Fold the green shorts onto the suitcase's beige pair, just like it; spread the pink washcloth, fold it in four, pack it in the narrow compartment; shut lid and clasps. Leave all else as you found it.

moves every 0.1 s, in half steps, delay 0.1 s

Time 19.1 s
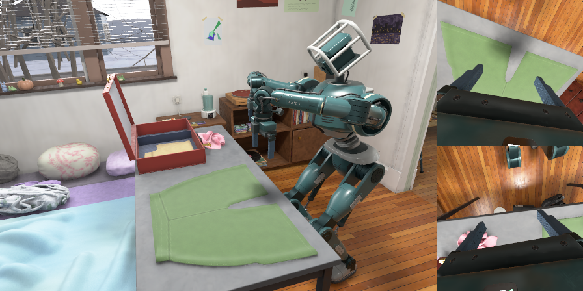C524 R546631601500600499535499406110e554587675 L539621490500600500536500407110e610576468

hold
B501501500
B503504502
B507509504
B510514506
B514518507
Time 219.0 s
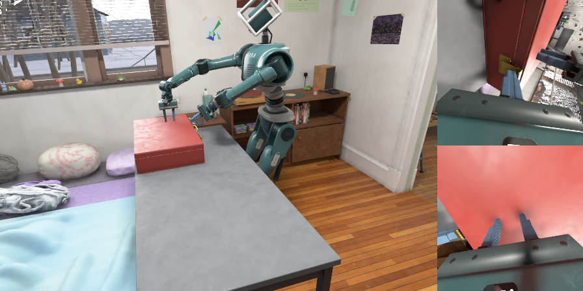C524 R419642664500600500404500472042e472570715 L451650677414550491450413495002e505599611

R500464500 L543486503
R503454501500500500509 L547480501499500498517
R506448506501500502500 L549474493499502494500
R509446511499500503509 L550470483500504488523
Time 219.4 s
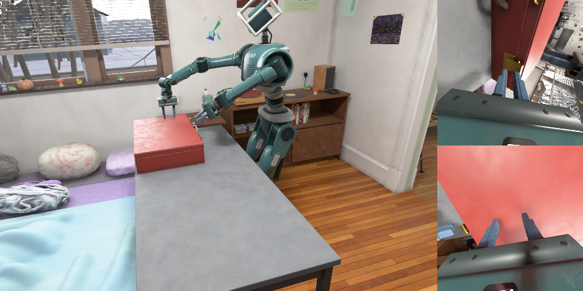C524 R419636664500600500404500472054e472566716 L460647678414550491450414495019e505599611

R512438521498500504500 L551460473502504487500
R515434526498500504510 L556454466501504486523e490482458
R520432530499500505500 L556448461499504487500
R522432534500500504510 L554448458499504487523
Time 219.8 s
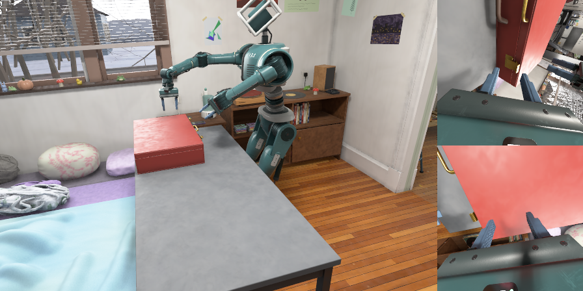C524 R422623668497600499404497472071e472559725 L471638673419558494442419496051e504597603

R522438534499500503500 L550452458501504486500
R519448529499500503509 L543458462501504486523
R515462522498500504500 L531468473499504487500
R509474516499500503500 L520480482500504488500
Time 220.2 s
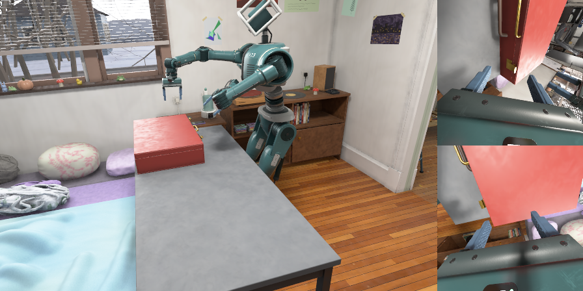C524 R426610675493600498404493472090e475552736 L482628665425566497434425497082e503594594

L508490491501502493500
R501498502500500500500
L500500500
R500500500
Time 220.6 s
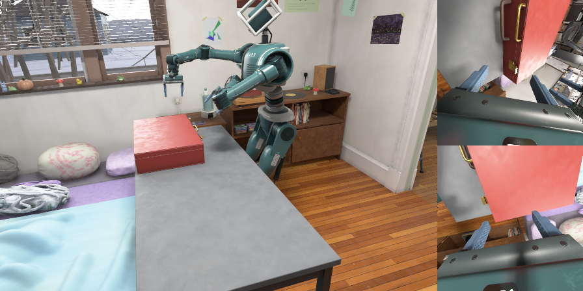C524 R427606677492600498404492472090e476550739 L485625662429570499430429499090e503594591

hold
hold
hold
hold
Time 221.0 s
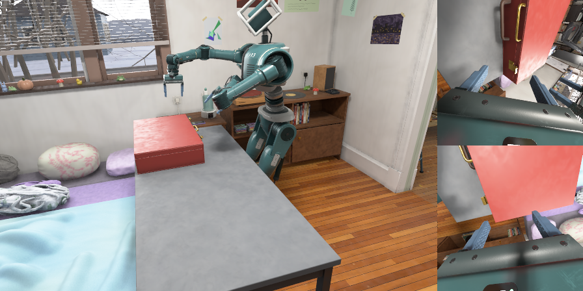C524 R427606677492600498404492472090e476550739 L485625662429570499430429499090e503594592

hold
hold
hold
hold
